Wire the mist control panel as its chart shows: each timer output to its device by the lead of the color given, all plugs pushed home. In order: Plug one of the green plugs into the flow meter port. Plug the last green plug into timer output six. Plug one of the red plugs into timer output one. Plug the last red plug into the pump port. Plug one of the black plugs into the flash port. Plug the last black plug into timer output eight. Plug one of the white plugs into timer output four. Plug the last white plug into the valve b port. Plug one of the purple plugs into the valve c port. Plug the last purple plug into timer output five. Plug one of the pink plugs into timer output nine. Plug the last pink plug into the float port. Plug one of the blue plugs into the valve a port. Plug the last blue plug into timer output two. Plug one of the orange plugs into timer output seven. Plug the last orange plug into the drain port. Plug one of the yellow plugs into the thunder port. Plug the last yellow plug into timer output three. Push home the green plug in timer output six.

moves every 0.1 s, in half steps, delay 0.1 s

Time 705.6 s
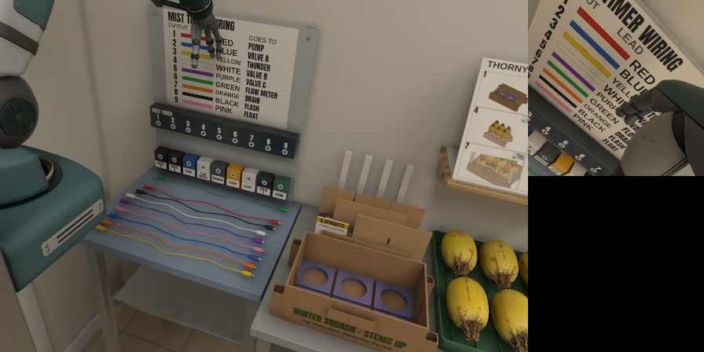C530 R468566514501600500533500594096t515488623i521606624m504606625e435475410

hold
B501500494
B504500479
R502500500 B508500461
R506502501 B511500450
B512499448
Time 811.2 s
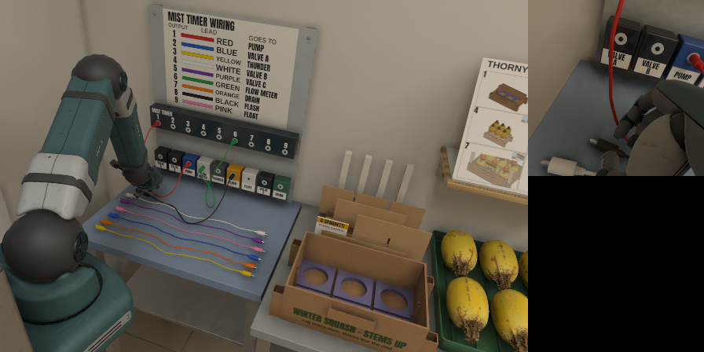C530 R417685524461589524552500585010t517529607i518564608m506544574e425562443

R505520507
R503520501
R502512499
hold
hold
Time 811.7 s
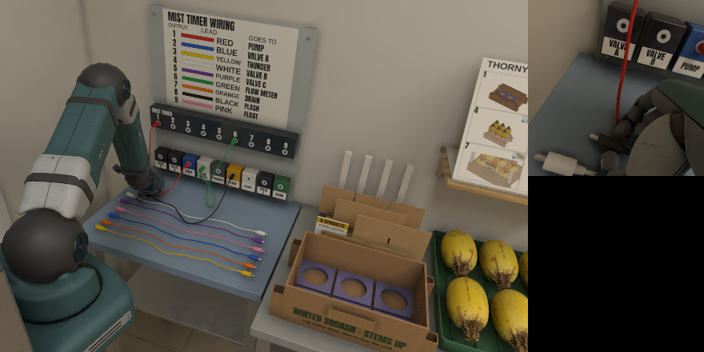C530 R418690525462589524553500585010t518529607i518564608m506544574e425567446

Rt500505500i500495500
R499502498
Ri501495500
Ri501495500
Ri500497500
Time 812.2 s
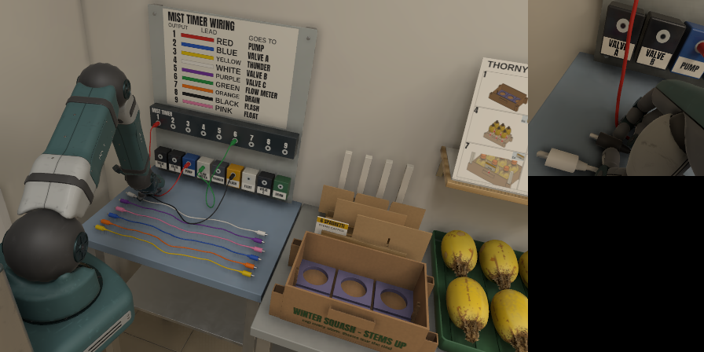C530 R418690525462589524553500585004t518533607i518560608m506544574e425567446

Rt500505497i501494497m500500499
Rt501513493i502487492m501500497
Rt502518490i504482489
Rm500500497
Rt502517490m500500497
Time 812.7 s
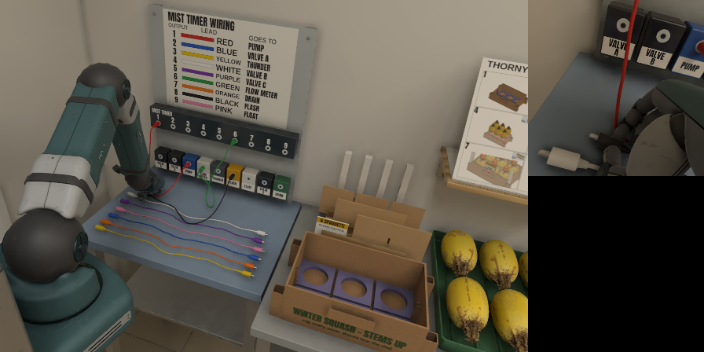C530 R418690525462589524553500585000t518535606i518557607m507544571e425567446

Rm500500497
Rm500500497
hold
R499500498t502517489m500500497
R496488489499502503500
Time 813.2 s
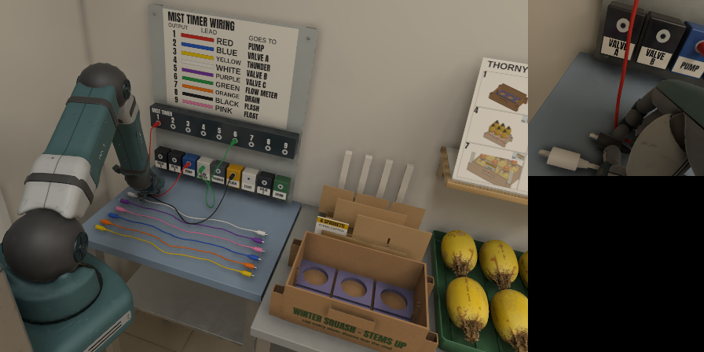C530 R418690525462589524553500585000t518535606i518557608m507544567e425567446

R493474475498504505500m500500497
R488454460496504506500t501514492i503485491m500500497
R483438447495504508500t501510495i502489494
R481430441493506509500t501509495i502490495m500501498
R481428441491508510500t501511494i502488494
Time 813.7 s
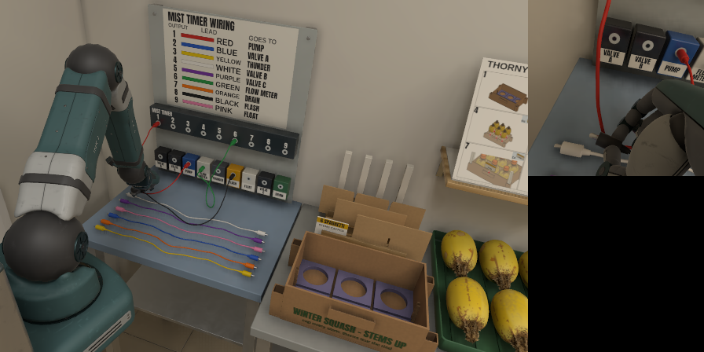C530 R415677513457587522556507582001t518535606i518557608m507544563e424552436

R492428443491510510500t501513493i503487493m500501500
R512428447491516512500t501514492i503485491
R544438463490524512500t502516491i504484490
R572450480490530512500t502518489i504483488
R588458489491534512500i504483489
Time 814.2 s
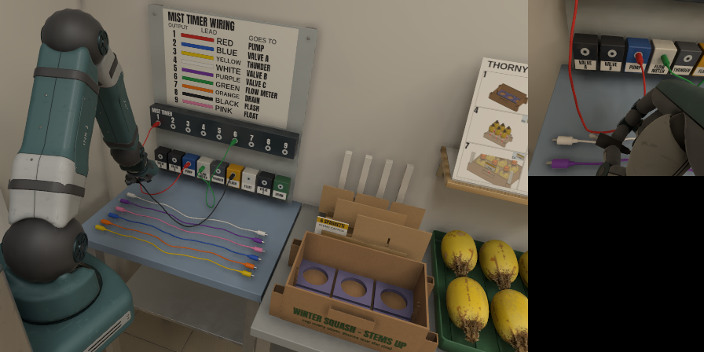C530 R422659502452584524569520569001t518535606i518557608m507545562e427536420

R593460492491534512500
R595460491491534510500
R597460490493534509500
R597460490493534511500
R597460490493534511500
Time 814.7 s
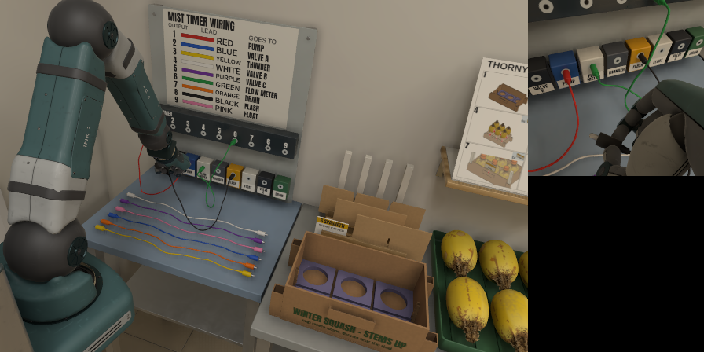C530 R447648500452581534585532542001t518535606i518557608m507545562e434531411

R598462490493534511500
R599460492495534510500
R599460492495534510500
R598460490495534510500
R600460487495534510500
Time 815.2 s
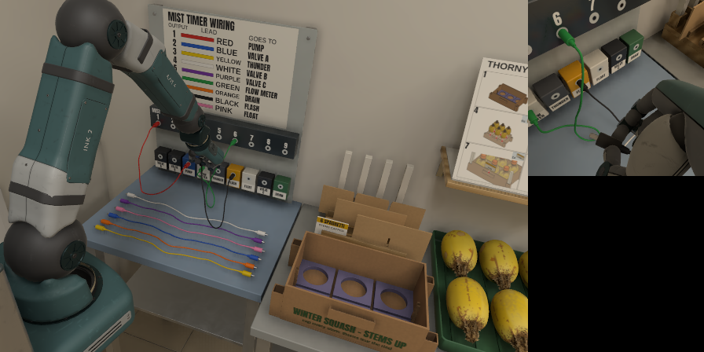C530 R470639498456578544590542515001t518535606i518557608m507545562e439529406

R600460487495534510500
R600460489495534510500
R600462493496534512500
R596478507496532512500
R591498527496528512500
